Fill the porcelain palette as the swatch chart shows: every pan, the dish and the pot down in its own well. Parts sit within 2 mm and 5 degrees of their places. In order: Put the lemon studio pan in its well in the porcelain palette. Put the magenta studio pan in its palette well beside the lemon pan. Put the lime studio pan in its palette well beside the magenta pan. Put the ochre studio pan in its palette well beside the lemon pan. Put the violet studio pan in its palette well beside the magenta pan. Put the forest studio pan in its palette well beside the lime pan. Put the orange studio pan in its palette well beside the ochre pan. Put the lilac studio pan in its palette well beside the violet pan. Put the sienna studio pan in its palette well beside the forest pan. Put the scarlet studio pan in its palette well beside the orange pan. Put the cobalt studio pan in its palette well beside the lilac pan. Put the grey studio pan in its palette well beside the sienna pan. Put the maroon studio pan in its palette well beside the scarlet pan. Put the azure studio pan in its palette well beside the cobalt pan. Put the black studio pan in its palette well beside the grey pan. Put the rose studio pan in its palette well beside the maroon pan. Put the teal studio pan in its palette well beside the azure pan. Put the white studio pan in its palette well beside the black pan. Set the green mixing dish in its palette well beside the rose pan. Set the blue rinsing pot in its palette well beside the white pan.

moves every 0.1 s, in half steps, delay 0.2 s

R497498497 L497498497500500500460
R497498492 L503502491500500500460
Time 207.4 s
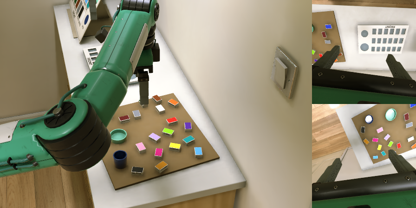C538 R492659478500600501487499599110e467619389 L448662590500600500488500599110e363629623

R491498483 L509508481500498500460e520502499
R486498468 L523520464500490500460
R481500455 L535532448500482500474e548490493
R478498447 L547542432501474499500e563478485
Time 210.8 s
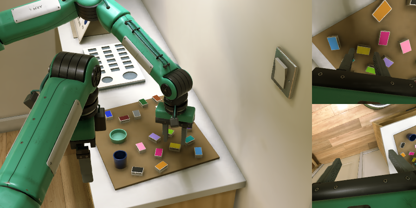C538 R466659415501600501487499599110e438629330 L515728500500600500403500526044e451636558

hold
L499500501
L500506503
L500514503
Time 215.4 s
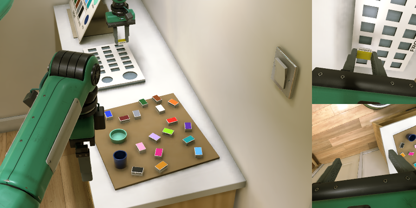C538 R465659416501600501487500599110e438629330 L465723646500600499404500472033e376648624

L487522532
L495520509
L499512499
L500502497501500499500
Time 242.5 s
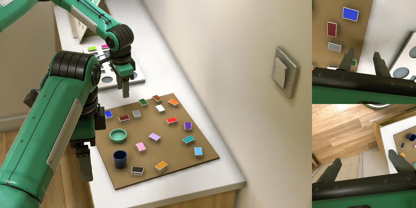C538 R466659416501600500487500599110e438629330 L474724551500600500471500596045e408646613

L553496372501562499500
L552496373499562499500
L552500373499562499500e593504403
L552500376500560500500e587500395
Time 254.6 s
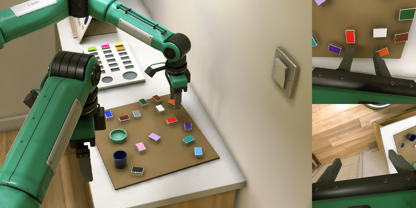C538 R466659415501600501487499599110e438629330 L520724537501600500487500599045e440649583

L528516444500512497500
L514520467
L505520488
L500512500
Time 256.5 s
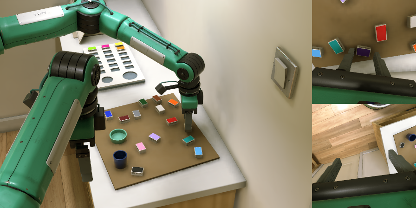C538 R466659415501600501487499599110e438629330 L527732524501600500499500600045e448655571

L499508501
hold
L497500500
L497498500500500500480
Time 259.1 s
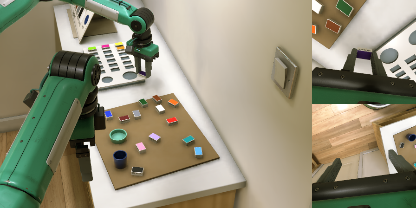C538 R466659416501600501487499599110e438629330 L488722585501600499417501555033e403647615

L426498609500448500500e415512527
L428498607500448500500e420514521
L426500609500448500500e421514517
L428500607500448500500e428516513
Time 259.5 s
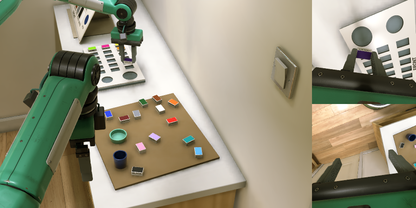C538 R466659416501600501487499599110e438629330 L473722609501600500402501520033e383649623

L432500603500450500500e435514508
L437504592501456501500
L445510580501464501500
L457518561501478501500
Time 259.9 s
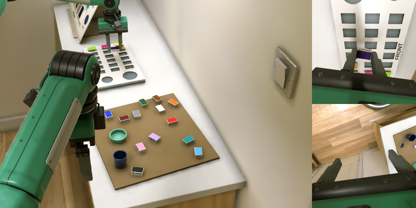C538 R465659416501600501487500599110e438629330 L458723631501600499401501483033e367652626

L468522547
L483524525
L493520507
L499512499
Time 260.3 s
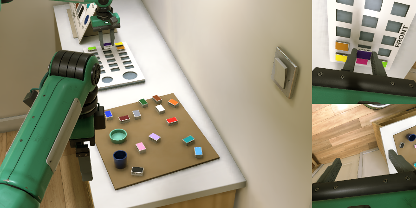C538 R466659416501600501487500599110e438629330 L450727644500600500405500470033e360654626

hold
hold
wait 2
L498496496
L500496494
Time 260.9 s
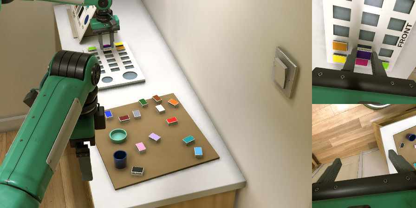C538 R466659416501600501487500599110e438629330 L450730644500600500405500470033e360655626

L500496494
hold
hold
hold
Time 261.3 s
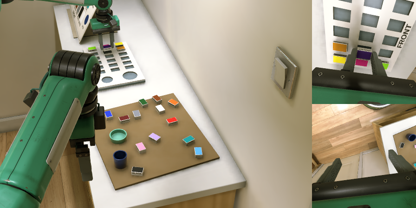C538 R466659416501600501487500599110e438629330 L450729643500600500405500470033e360654626

L499502499
L499506499
L500508497
L499508499
L499508499
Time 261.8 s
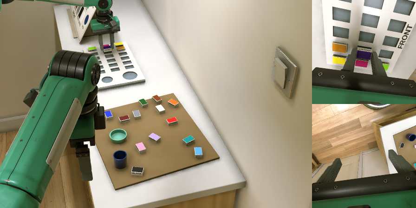C538 R466659416501600501487500599110e438629330 L450731643500600500405500470033e360655626

L499506499
L499506499
L499506499
hold
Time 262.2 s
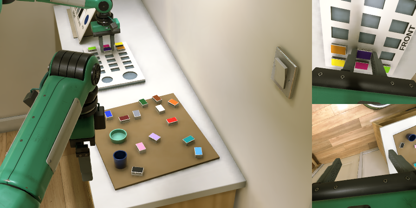C538 R466659416501600501487500599110e438629330 L450733643500600500405500470033e361655626

hold
L497498497499502499500
hold
L499498499500500500500
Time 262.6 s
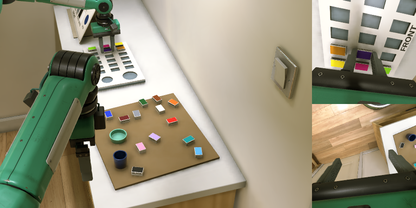C538 R466659416501600501487500599110e438629330 L451734643500600500404500470033e361655626

L499498499500498500510
L499498499500500500509
hold
hold
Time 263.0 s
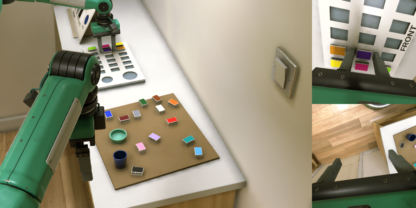C538 R466659416501600501487500599110e438629330 L450734643501600499404500470043e361655626

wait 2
L500482497
L501468493
L509456473501508499500
L521456448500520500500
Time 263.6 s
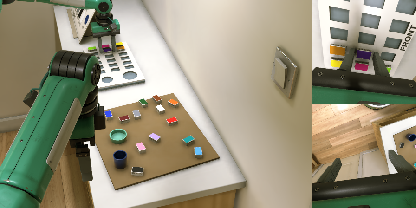C538 R466659416501600501487500599110e438629330 L450733643500600499404500471042e361655626

L538464415500536500500
L550478391500550500503e545484495
L553488378500558500500e556480495
L555492376500560500500e570482492
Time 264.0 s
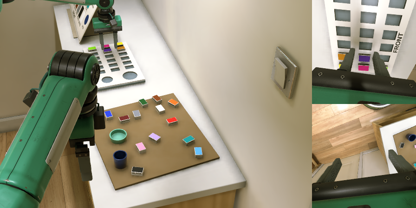C538 R465659416501600500487500599110e438629330 L455725634501600499401501484042e362654626

L555496373500560500500e576484489
L553498375500560500500e583486484
L553498375500560500500e588482478
L556498372500560500500
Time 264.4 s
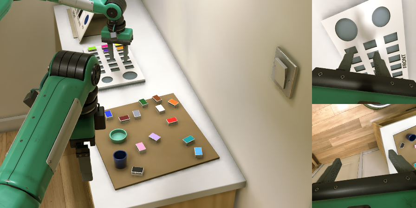C538 R466659416501600500487500599110e438629330 L466724608500600500404500527045e375650625

L555498376499560499500
L552500379499558499500
L547502391500552500500e592490457
L542504402500546500500
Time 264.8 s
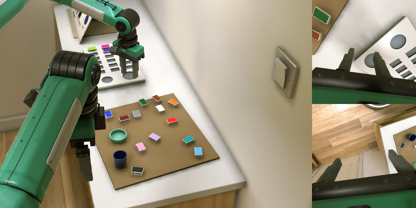C538 R466659416501600501487500599110e438629330 L478724582500600500424500566045e394647619

L532510421499532499500
L523518440499518499500
L514520467
L505520486
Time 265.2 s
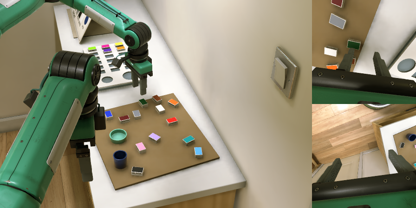C538 R466659415501600501487499599110e438629330 L487726559500600500451500587045e413647610

L500512497
hold
hold
hold
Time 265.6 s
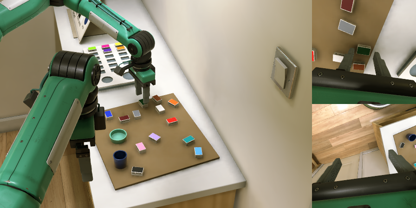C538 R466659416501600501487499599110e438629330 L489729556500600499452501588045e415648609

hold
hold
L497500503
hold
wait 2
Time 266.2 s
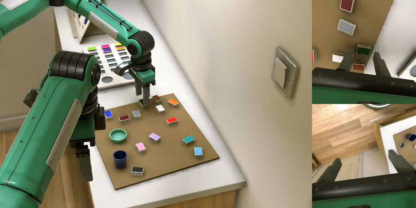C538 R466659416501600501487499599110e438629330 L489730557500600499452501588045e414648609

L500506497500502500500
L501514496
L500518497
L500518500501500499500
L499514501
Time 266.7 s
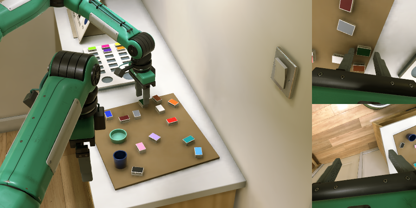C538 R466659416501600501487499599110e438629330 L489731556500600499453501588045e415649608

L499508499
L499502499
hold
L499498501500500500480
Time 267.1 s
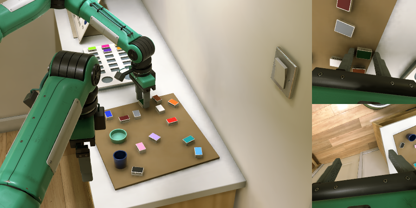C538 R466659416501600501487499599110e438629330 L489735556501600500453500588045e416651608

hold
hold
hold
hold
